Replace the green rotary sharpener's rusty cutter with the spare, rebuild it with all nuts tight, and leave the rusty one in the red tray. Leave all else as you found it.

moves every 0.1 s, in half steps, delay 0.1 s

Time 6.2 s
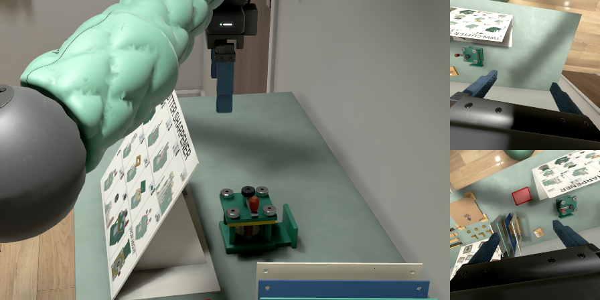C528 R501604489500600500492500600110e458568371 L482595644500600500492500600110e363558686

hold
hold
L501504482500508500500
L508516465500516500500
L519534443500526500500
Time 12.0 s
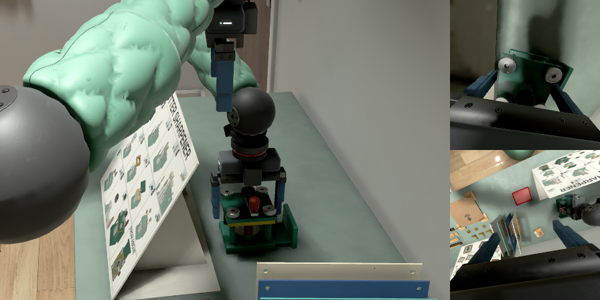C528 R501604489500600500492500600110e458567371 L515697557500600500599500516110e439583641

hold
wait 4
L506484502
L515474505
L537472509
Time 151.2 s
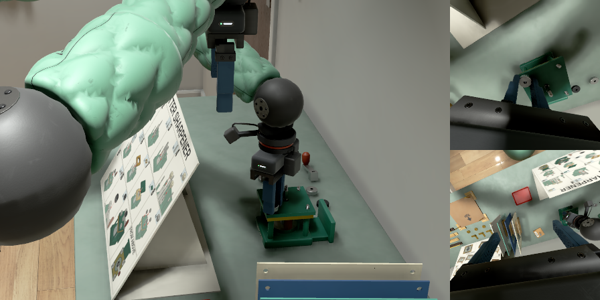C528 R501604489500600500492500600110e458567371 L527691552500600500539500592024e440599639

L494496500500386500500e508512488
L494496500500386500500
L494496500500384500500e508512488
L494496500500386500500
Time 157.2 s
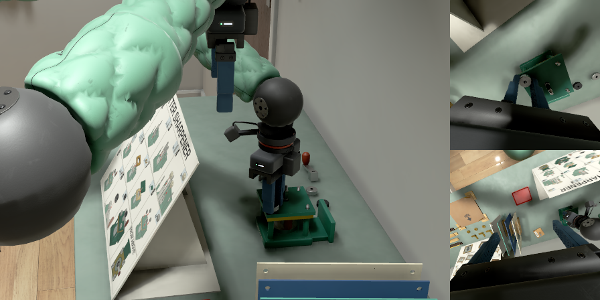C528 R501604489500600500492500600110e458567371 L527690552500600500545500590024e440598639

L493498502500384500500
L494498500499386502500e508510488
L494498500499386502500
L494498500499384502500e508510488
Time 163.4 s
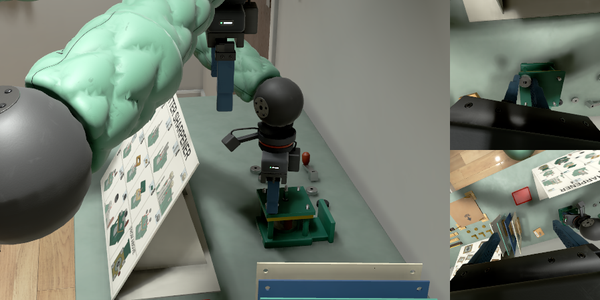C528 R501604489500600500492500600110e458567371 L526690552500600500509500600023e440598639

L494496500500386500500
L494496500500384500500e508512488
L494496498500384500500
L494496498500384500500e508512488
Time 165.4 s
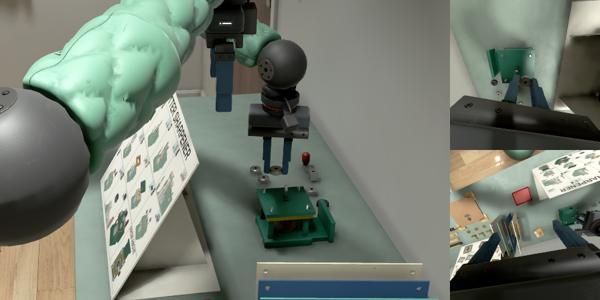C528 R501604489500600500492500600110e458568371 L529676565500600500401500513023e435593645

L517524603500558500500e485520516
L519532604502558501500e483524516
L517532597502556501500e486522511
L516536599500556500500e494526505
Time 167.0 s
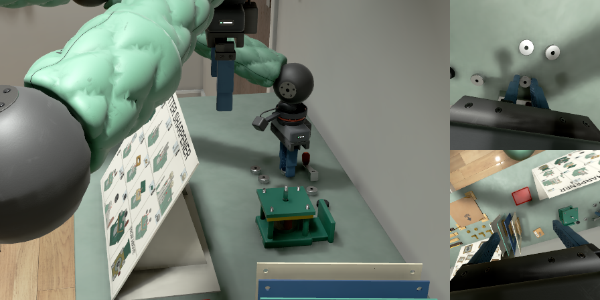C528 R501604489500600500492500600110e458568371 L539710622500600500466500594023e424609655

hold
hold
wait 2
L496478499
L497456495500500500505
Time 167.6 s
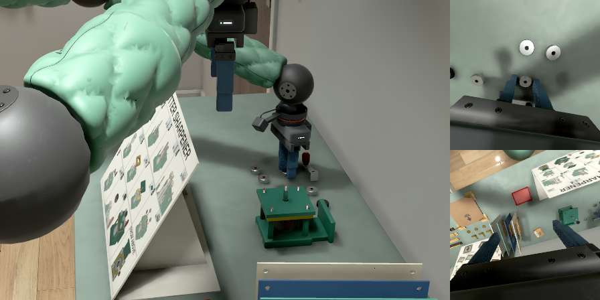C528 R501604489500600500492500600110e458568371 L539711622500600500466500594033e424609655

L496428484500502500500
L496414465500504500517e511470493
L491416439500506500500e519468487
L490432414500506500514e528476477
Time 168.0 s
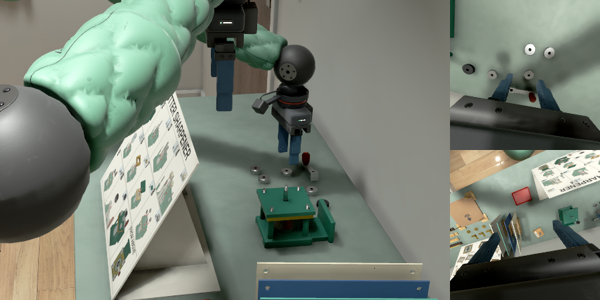C528 R501604489500600500492500600110e458568371 L539699619500600500467500594050e423604657

L488448402502508501500e534488469
L489450398502508501514e535490467
L489452398500508500500e536490465
L487456396499508502512e539494460
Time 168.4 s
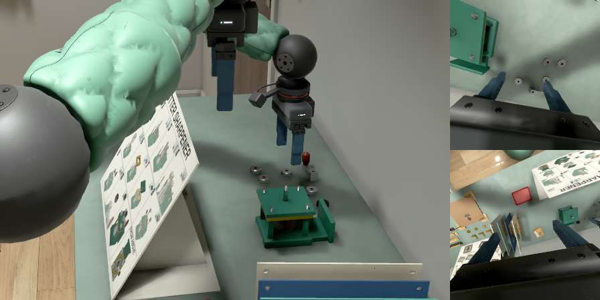C528 R501604489500600500492500600110e458567371 L537686598500600501473499596078e426598655

L487452398500508500500e542490456
L486458402500508500509e537494459
L489460413498508499500e540494458
L492470431499506502507
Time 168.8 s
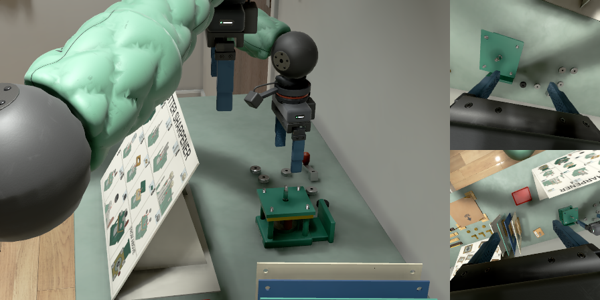C528 R501604489500600500492500600110e458567371 L535678580500600501478499597099e432594649

L493476439500506500500
L491482445500504500504
L492502456500504500500
L494518465
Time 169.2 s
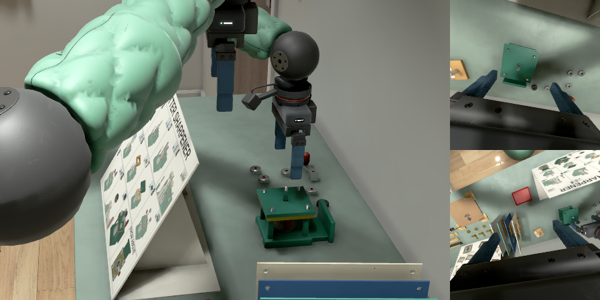C528 R501604489500600500492500600110e458568372 L533674566500600501482499598110e436592645

L497528482
L498528493
L496518499e514514481
hold
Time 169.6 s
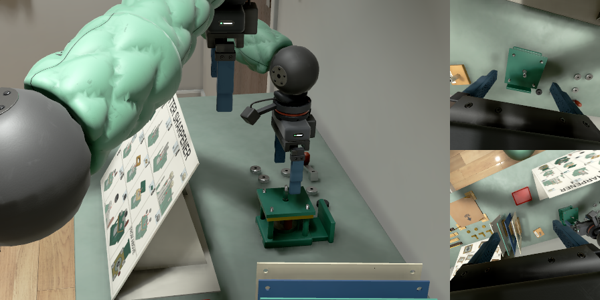C528 R501604489500600500492500600110e458568372 L533679562500600501483499599110e438595642

hold
hold
hold
hold
hold
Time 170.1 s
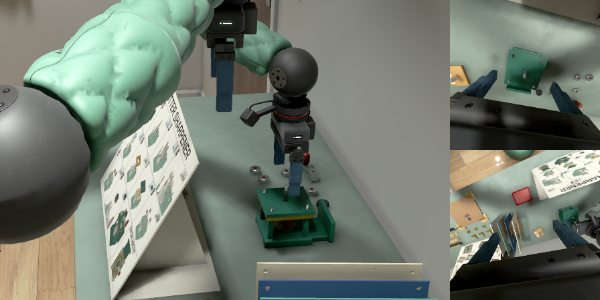C528 R501604489500600500492500600110e458567371 L533680562500600501483499599110e438595642

L498516499
L498536499
L498550499500502500500
L498548499
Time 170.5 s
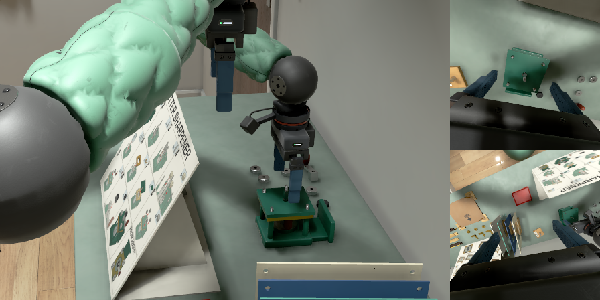C528 R501604489500600500492500600110e458567371 L533684562500600501483499599110e438597641

L498540499
L498528499e512522481
L498512499e511514483
Le511508484
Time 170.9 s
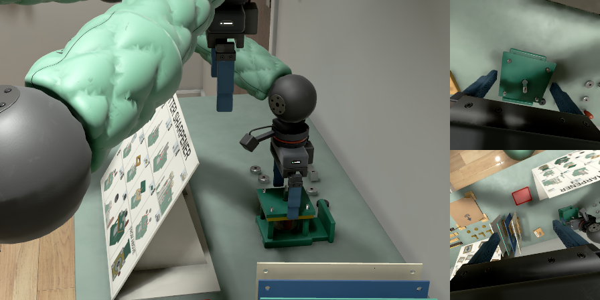C528 R501604489500600500492500600110e458567371 L533693562500600500484500599110e439602640

L498496499
L498496499500500500478
hold
hold
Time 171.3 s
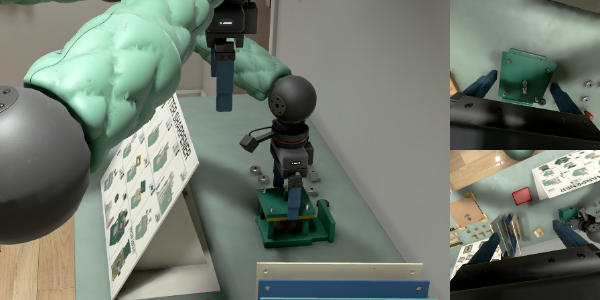C528 R501604489500600500492500600110e458568371 L533693562500600501484499599110e439601640

hold
hold
hold
hold
L496498499500500500490
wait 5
L498484499
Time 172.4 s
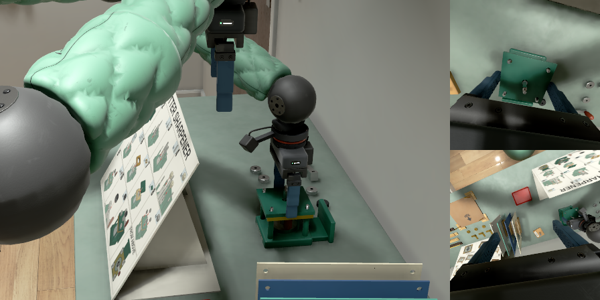C528 R501604489500600500492500600110e458568371 L533693562500600500484500599096e439601640

L498470499
L498458499
L498456499
L498456499
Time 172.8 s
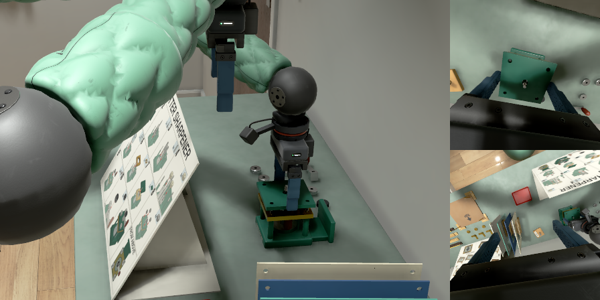C528 R501604489500600500492500600110e458568371 L533689562500600500484500599096e438600641

L498456499
L498454506e509484490
L498456514
L497468530
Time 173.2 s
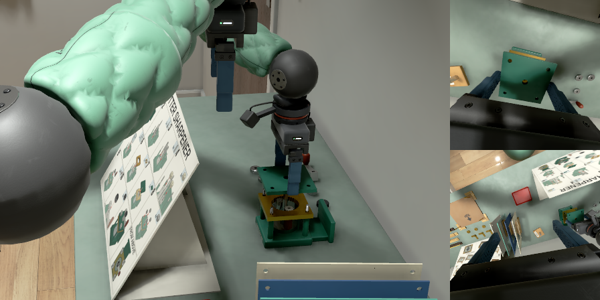C528 R501604489500600500492500600110e458567371 L533680563500600500484500599096e438596642

L493490546
L493504557
L492510560
L493518573e482512520
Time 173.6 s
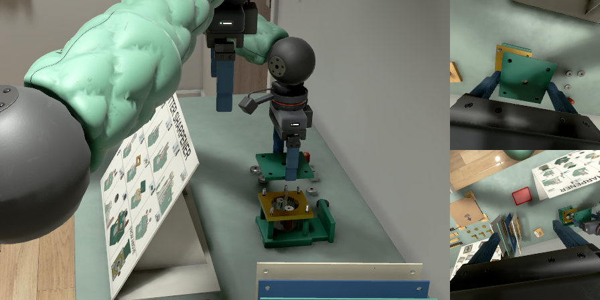C528 R501604489500600500492500600110e458567371 L532679573500600500484500599096e434595647

L492522589e479512523
L490526602e470518529
L488526603e469520528
L487530607e472522525
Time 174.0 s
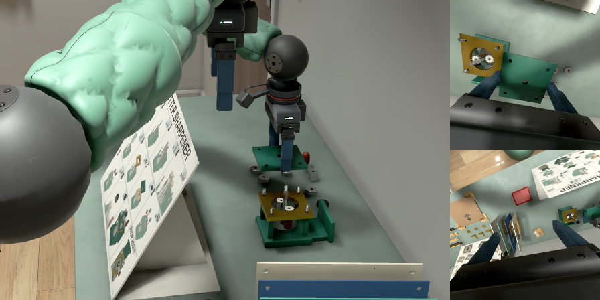C528 R501604489500600500492500600110e458567371 L531683589500600500484500599096e426596655

L489528605e475518520
L490528603e478522516
L491528606e481518515
L490528603
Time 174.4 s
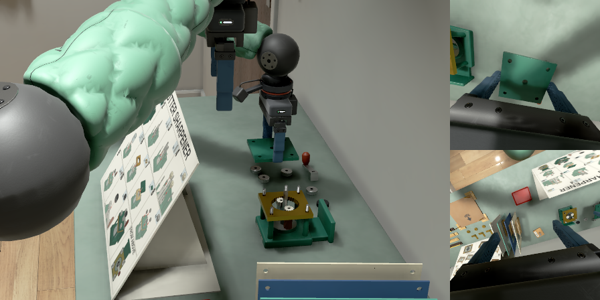C528 R501604489500600500492500600110e458567371 L529691614500600500484500599096e418598662

L490526603
L489524593
L490520581e498516499
L493516567
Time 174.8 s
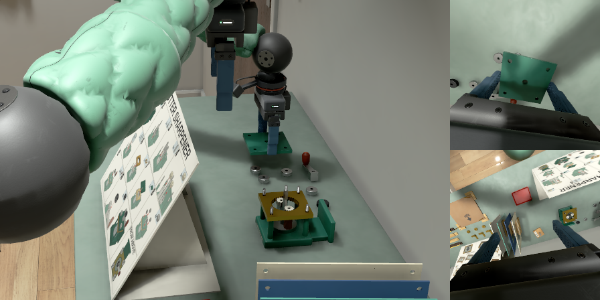C528 R501604489500600500492500600110e458568371 L528698634500600500484500599096e411601667

L494514555
L494522546
L496524541
L496532528
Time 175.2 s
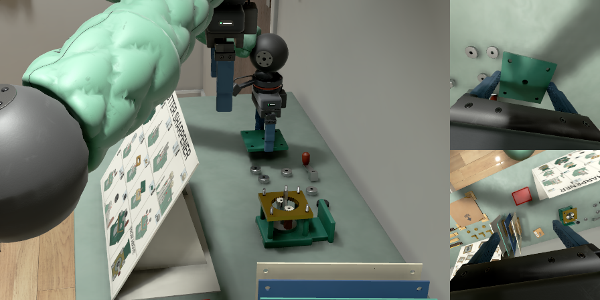C528 R501604489500600500492500600110e458568371 L527702646500600500484500599096e408603669

L496538513
L497532503
L498520499500500500514e527516479
L498506499
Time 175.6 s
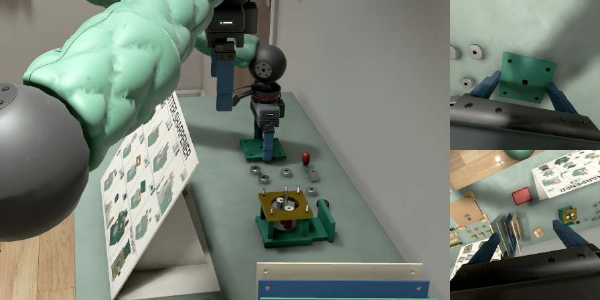C528 R501604489500600500492500600110e458568371 L526710649500600500484500599096e409607668

hold
hold
hold
hold
L499478498
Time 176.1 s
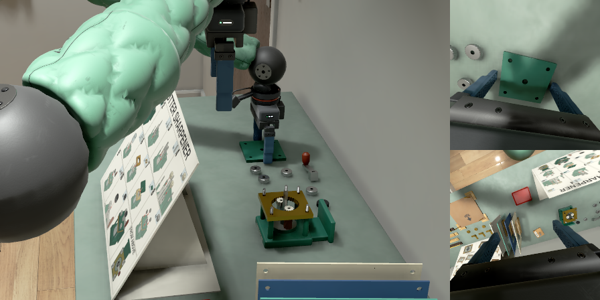C528 R501604489500600500492500600110e458568371 L526711649500600500484500599110e409607667

L498454493
L501428477
L501416456
L503424428e525476485
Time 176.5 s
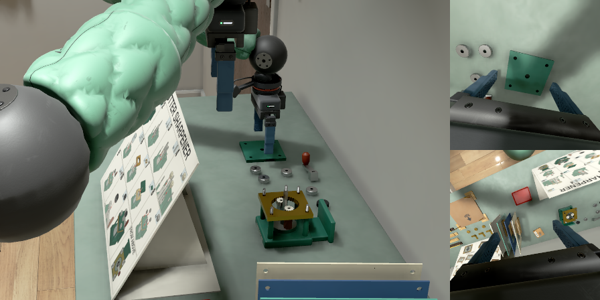C528 R501604489500600500492500600110e458568371 L527702647500600500484500599110e408604669

L505444406e539482474
L509458392
L509462388
L506464389
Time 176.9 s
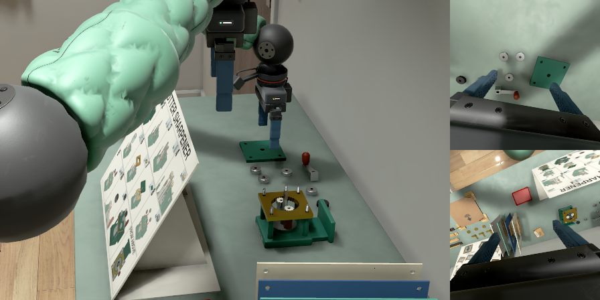C528 R501604489500600500492500600110e458568371 L528691628500600500484500599110e411599667

L506464389500500500497e552494459
L504464390e555490456
L504462389e556492454
L506462391e554500452
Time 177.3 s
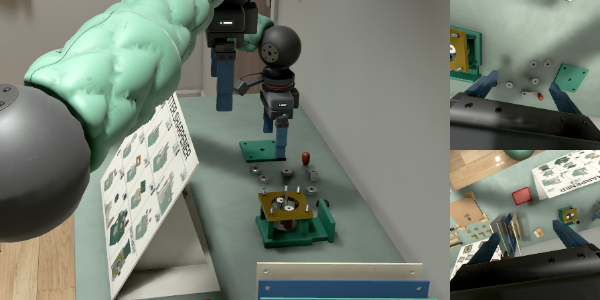C528 R501604489500600500492500600110e458568371 L530685608500600500483500599107e418596662

L509462388e555498448
L508462392e559494443
L504468397e554498445
L504470409e549502448
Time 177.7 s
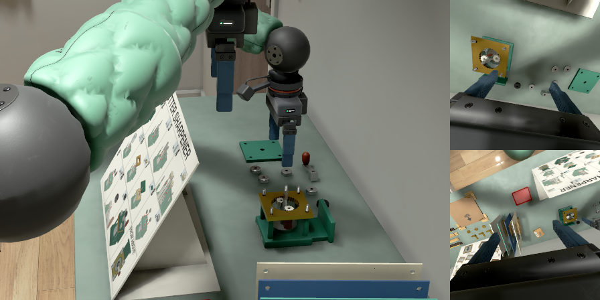C528 R501604489500600500492500600110e458567371 L532677583500600500484500599107e427594654

L504476424500500500497e541504454
L504480437e539500455
L501490442
L501506454
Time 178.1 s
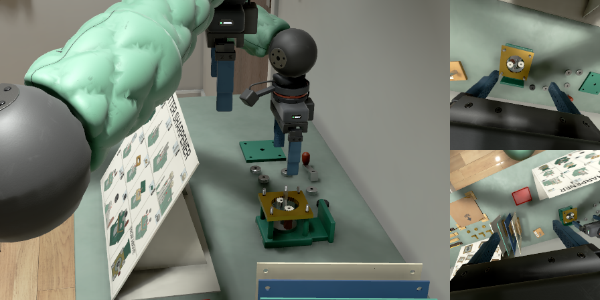C528 R501604489500600500492500600110e458567371 L533673568500600500483500599104e434592646

L500522465
L499532481
L498528493
L498516499
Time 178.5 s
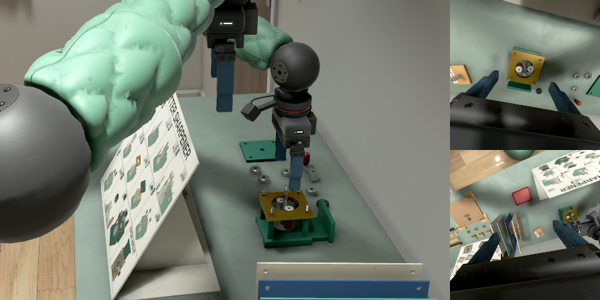C528 R501604489500600500492500600110e458567371 L533678562499600500483500599104e438594642

hold
hold
hold
hold
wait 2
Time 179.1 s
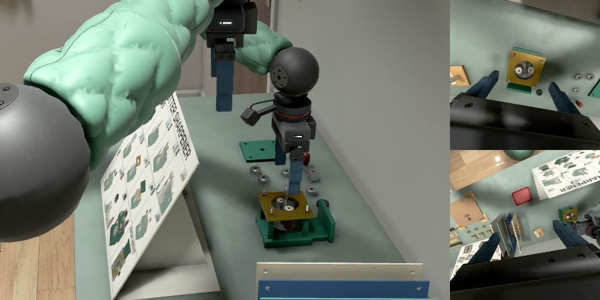C528 R501604489500600500492500600110e458567371 L533680562500600500483500599104e438596642

L496512499
L496528499
L496544499
L498544499
L498544499
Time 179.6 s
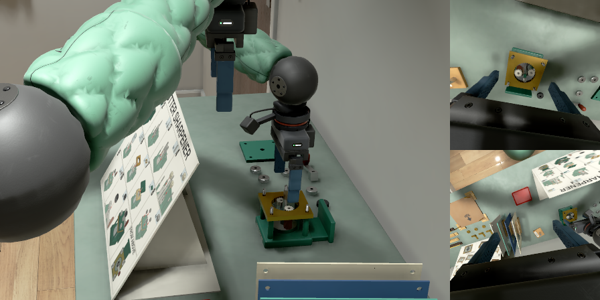C528 R501604489500600500492500600110e458567371 L533685562500600500484500599104e438599641

L498536499
L498530499e515520477
L498520499
L498510499
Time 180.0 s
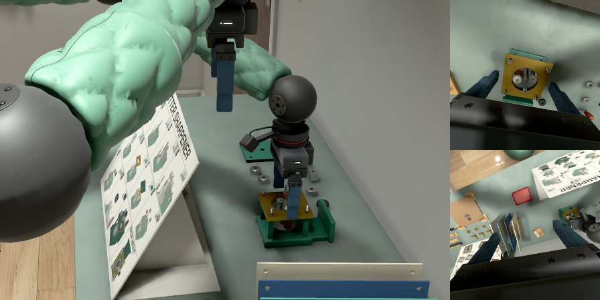C528 R501604489500600500492500600110e458567371 L533694562499600500483500599104e439603640

hold
hold
L498496499501500498478
hold
L498496499500500500500
